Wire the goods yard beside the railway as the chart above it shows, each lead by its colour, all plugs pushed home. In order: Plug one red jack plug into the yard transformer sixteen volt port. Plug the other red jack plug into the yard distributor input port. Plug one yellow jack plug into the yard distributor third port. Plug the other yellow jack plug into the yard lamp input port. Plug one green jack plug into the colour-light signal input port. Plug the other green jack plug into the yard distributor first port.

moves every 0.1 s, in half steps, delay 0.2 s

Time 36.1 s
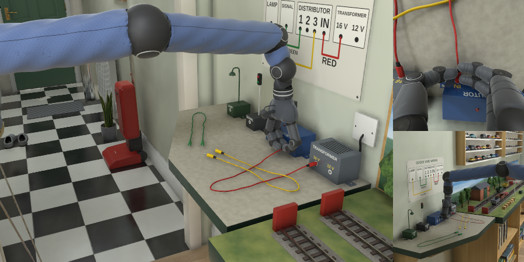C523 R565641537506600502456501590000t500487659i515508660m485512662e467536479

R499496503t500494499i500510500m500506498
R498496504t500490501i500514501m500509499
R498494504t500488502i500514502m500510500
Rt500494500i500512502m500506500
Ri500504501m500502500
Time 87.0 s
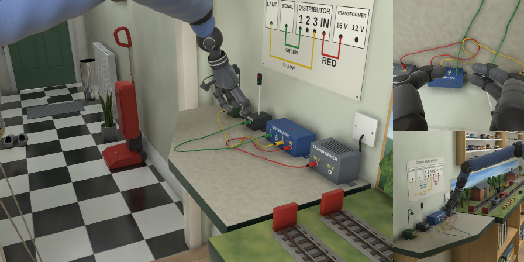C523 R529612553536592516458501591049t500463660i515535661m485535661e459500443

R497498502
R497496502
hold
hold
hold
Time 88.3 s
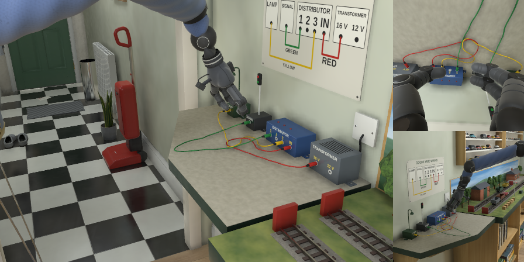C523 R527611552538591517458500591049t500463660i515535661m485535661e458500440

done
